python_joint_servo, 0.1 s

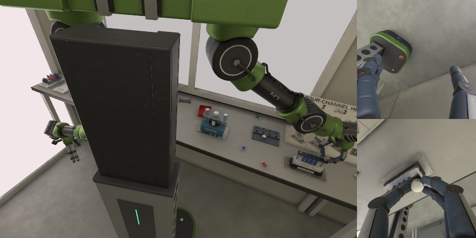R joints 77 50 34 34 -106 59, 276 -799 973, 0 0 -100, -68 -74 0, 19, tips 0 -19 146, 12 17 147, -12 18 147. L joints 80 -1 77 33 -66 122, 195 548 765, -4 -24 -97, 87 47 -15, 126, tips 0 75 145, 12 -74 147, -12 -74 147. Torso joints 744. Base. Camera -453 -177 1663, 77 13 -63, 19 -98 4
right.servo_j([1.341, 0.869, 0.589, 0.587, -1.851, 1.025])
right.gripper.move(0.019)
right.move_thumb(0.000, -0.019, 0.146)
right.move_index(0.012, 0.017, 0.147)
right.move_middle(-0.012, 0.018, 0.147)
left.servo_j([1.396, -0.019, 1.346, 0.579, -1.152, 2.135])
left.gripper.move(0.126)
left.move_thumb(0.000, 0.075, 0.145)
left.move_index(0.012, -0.074, 0.147)
left.move_middle(-0.012, -0.074, 0.147)
torso.move(0.744)
base.move(0.000, 0.000, 0.000)

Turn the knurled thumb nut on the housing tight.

right.servo_j([1.343, 0.863, 0.598, 0.595, -1.840, 1.047])
right.gripper.move(0.017)
right.move_thumb(0.000, -0.020, 0.146)
right.move_index(0.012, 0.017, 0.146)
right.move_middle(-0.012, 0.016, 0.147)
